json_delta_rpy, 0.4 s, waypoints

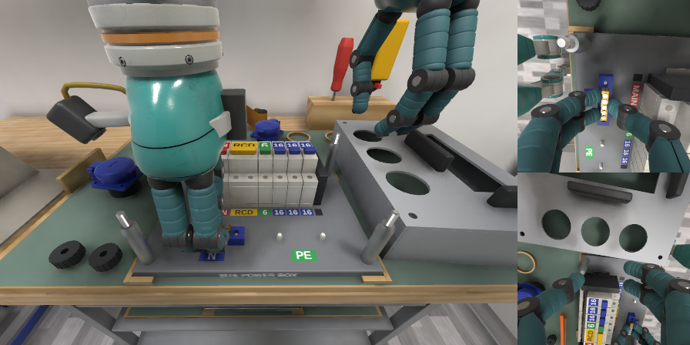R 411 -134 140, 1 0 -100, -99 -16 0, 43, tips 0 -30 145, 12 30 146, -12 30 147. L 324 49 51, 0 -1 -100, 100 -1 0, 4, tips 0 12 145, 12 -9 146, -12 -10 145. Base. Head 0 37. Camera 194 0 217, 80 0 -60, 0 -100 0

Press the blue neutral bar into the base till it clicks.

{"right": {"position": {"x": 80.2, "y": -40.0, "z": -7.2}, "rotation": {"roll": 0.0, "pitch": 0.4, "yaw": -25.3}, "thumb": {"thumb_x": 0.0, "thumb_y": 0.5, "thumb_z": 0.1}, "index": {"index_x": 0.0, "index_y": -1.0, "index_z": 0.1}, "middle": {"middle_x": 0.0, "middle_y": -0.7, "middle_z": 0.1}}, "left": {"position": {"x": 0.2, "y": 0.0, "z": 6.8}, "rotation": {"roll": 0.0, "pitch": 0.1, "yaw": 0.0}, "grip": 0.08, "thumb": {"thumb_x": 0.0, "thumb_y": 3.0, "thumb_z": 0.0}, "index": {"index_x": 0.0, "index_y": -4.1, "index_z": 0.2}, "middle": {"middle_x": 0.0, "middle_y": -3.0, "middle_z": 0.0}}, "base": {"forward": 0.2, "left": 0.1, "turn_left": 0.0}, "head": {"pan": 0.0, "tilt": -0.1}}
